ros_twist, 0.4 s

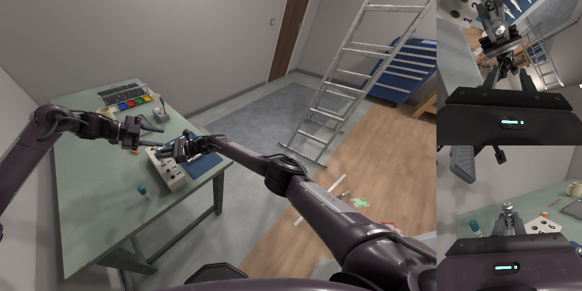R 584 219 143, -6 99 -11, 100 6 0, 18. L 573 183 249, 24 -83 -49, 89 -1 46, 46. Camera 138 -4 629, 70 -6 -71, -8 -100 0

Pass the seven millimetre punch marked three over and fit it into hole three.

right_twist: {linear: {x: -0.001, y: -0.001, z: -0.062}, angular: {x: -0.01, y: 0.00, z: 0.00}}
right_gripper: {position: 0.000}
left_twist: {linear: {x: 0.000, y: 0.000, z: 0.000}, angular: {x: 0.00, y: 0.00, z: 0.00}}
left_gripper: {position: 0.046}
